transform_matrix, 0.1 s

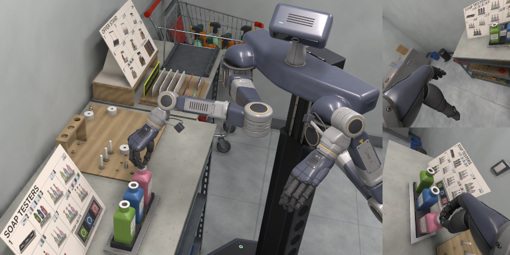R 515 -179 199, 0 -1 -100, 100 1 0, 2, tips 15 36 124, 24 53 126, 7 53 125, -10 42 59, -22 40 54. L 349 351 381, 0 0 -100, -100 0 0, 96, tips 15 12 123, 21 -106 124, 4 -106 125, -13 -107 122, -28 -104 102. Base. Camera 1238 943 1286, -52 -63 -57, -80 60 6
right matrix: -0.014 1.000 0.001 0.515 1.000 0.015 -0.008 -0.179 -0.008 0.001 -1.000 0.199; gripper: 0.002; thumb: 0.015 0.036 0.124; index: 0.024 0.053 0.126; middle: 0.007 0.053 0.125; ring: -0.010 0.042 0.059; little: -0.022 0.040 0.054
left matrix: 0.000 -1.000 -0.003 0.349 -1.000 0.000 -0.003 0.351 0.003 0.003 -1.000 0.381; gripper: 0.096; thumb: 0.015 0.012 0.123; index: 0.021 -0.106 0.124; middle: 0.004 -0.106 0.125; ring: -0.013 -0.107 0.122; little: -0.028 -0.104 0.102
base: 0.000 0.000 0.000

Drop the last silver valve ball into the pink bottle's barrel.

right matrix: -0.022 1.000 0.000 0.515 1.000 0.022 -0.008 -0.179 -0.008 0.000 -1.000 0.198; gripper: 0.005; thumb: 0.015 0.034 0.124; index: 0.024 0.056 0.126; middle: 0.007 0.056 0.125
left matrix: 0.000 -1.000 -0.004 0.349 -1.000 0.000 -0.003 0.351 0.003 0.004 -1.000 0.380
